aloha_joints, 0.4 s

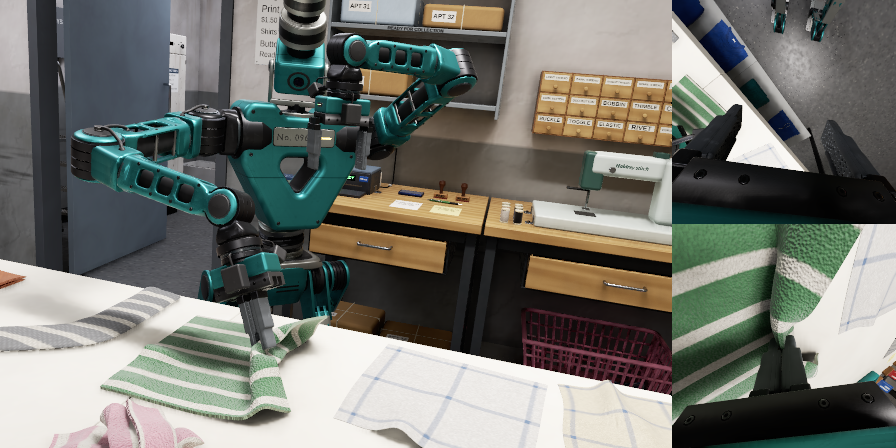R joints 81 55 -91 92 -112 53 -89, 590 -280 41, 52 11 -85, 61 65 46, 5. L joints 125 8 -92 93 -56 91 -95, 344 -45 271, 0 0 -100, 0 100 0, 94. Torso joints 184. Camera 1317 -586 415, -85 48 -23, 47 88 9
[2.174, 0.135, -1.611, 1.622, -0.971, 1.584, -1.663, 1.00, 1.412, 0.959, -1.587, 1.602, -1.956, 0.931, -1.548, 0.05, 0.184]

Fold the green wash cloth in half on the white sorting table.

[2.175, 0.135, -1.611, 1.622, -0.972, 1.584, -1.662, 1.00, 1.293, 1.252, -1.553, 1.787, -1.940, 0.603, -1.580, 0.06, 0.184]
